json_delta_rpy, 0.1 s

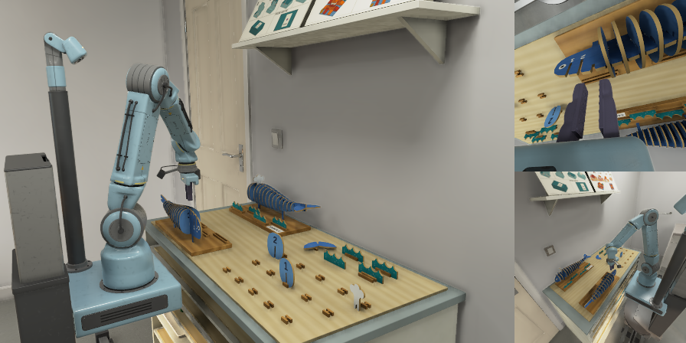R 327 193 997, 0 0 -100, 13 99 0, 16. Base. Camera -175 -1197 1362, 48 85 -19, 87 -50 -2

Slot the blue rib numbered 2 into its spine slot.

{"arm": {"position": {"x": 11.1, "y": -14.4, "z": -0.8}, "rotation": {"roll": 0.0, "pitch": 0.0, "yaw": -3.9}, "grip": 0.26}}
